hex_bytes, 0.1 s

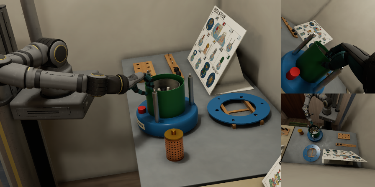R -35 573 1115, 46 83 32, 69 -56 47, 9, tips 13 28 104, 20 50 105, 6 49 105. Base. Camera 734, -5 46 89, 99 10 0

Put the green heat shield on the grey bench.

800800800800800800F967F480A8008007EF8008007EB800800800800
